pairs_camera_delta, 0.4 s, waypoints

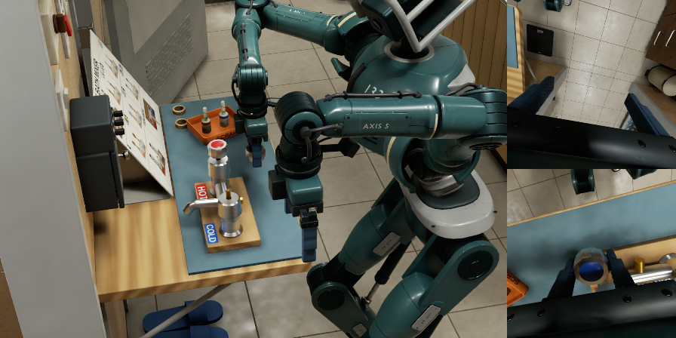R 3 -32 1994, 4 81 59, 17 58 -80, 46. L 73 95 1331, 4 80 59, 19 58 -80, 110. Base. Camera 1263, -4 -80 -59

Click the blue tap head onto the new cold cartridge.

R: position x=-34 y=+8 z=-115 rotation rx=+0.1 ry=+0.1 rz=-0.1 grip=-10 | L: position x=+0 y=+0 z=+0 | base forward=+0 left=+0 turn_left=+0.0
